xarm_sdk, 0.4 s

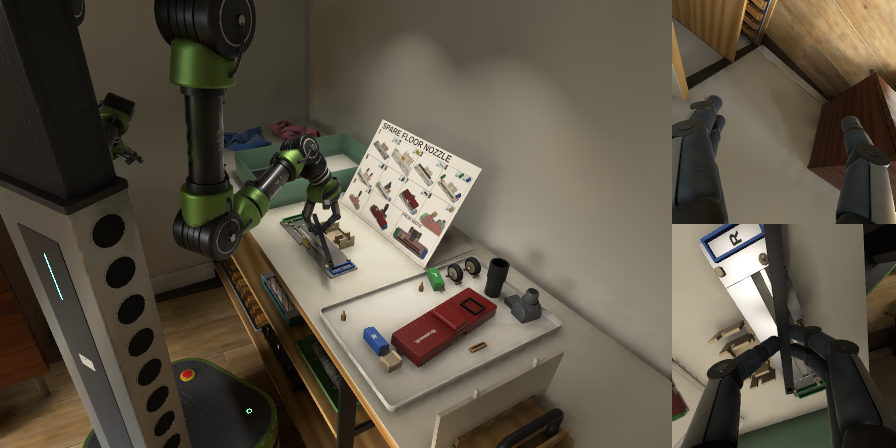R 393 -246 855, -7 6 -100, -67 73 9, 5, tips 0 -11 144, 12 11 147, -12 11 146. L 282 427 893, 33 35 -88, -94 6 -33, 126, tips 0 75 145, 12 -74 147, -12 -74 147. Base. Camera -496 -797 1529, 74 41 -53, 50 -86 2
right.set_servo_cartesian([392.8, -245.7, 855.2, 174.9, -0.4, -137.5])
right.set_gripper_position(35)
right.move_thumb(0.0, -10.9, 144.1)
right.move_index(11.5, 11.4, 146.7)
right.move_middle(-11.5, 11.4, 146.3)
left.set_servo_cartesian([281.7, 426.8, 892.9, -159.2, 20.2, -86.3])
left.set_gripper_position(850)
left.move_thumb(0.0, 75.2, 145.4)
left.move_index(11.5, -74.1, 146.5)
left.move_middle(-11.5, -74.1, 146.5)
base.move(0.0, 0.0, 0.0)

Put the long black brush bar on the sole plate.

right.set_servo_cartesian([412.2, -177.4, 852.2, 174.6, 0.4, -119.4])
right.set_gripper_position(0)
right.move_thumb(0.0, 17.1, 127.1)
right.move_index(11.5, -15.3, 132.1)
right.move_middle(-11.5, -13.0, 133.0)
left.set_servo_cartesian([281.7, 426.8, 893.0, -159.2, 20.1, -86.3])
